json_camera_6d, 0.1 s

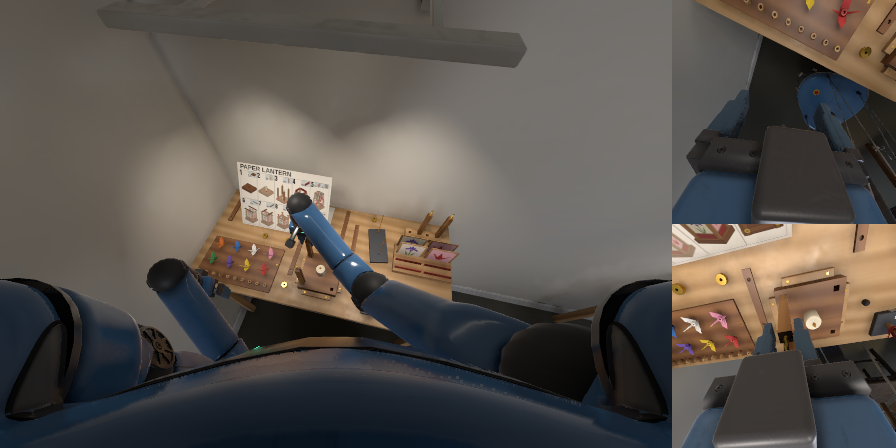R -108 64 855, 0 54 84, 97 19 -12, 28. L -395 218 704, -8 46 89, 100 4 6, 94. Base. Camera 927, 0 -54 -84
{"right": {"position": [-0.108, 0.064, 0.855], "rotation": [0.225, -0.823, 0.522, 0.974, 0.189, -0.123], "gripper": 0.028}, "left": {"position": [-0.395, 0.218, 0.704], "rotation": [0.007, -0.887, 0.461, 0.997, 0.042, 0.064], "gripper": 0.094}, "base": [0.000, 0.000, 0.000]}

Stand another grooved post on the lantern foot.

{"right": {"position": [-0.108, 0.059, 0.845], "rotation": [0.225, -0.824, 0.520, 0.974, 0.189, -0.122], "gripper": 0.028}, "left": {"position": [-0.395, 0.218, 0.704], "rotation": [0.007, -0.888, 0.460, 0.997, 0.042, 0.065], "gripper": 0.094}, "base": [0.000, 0.000, 0.000]}
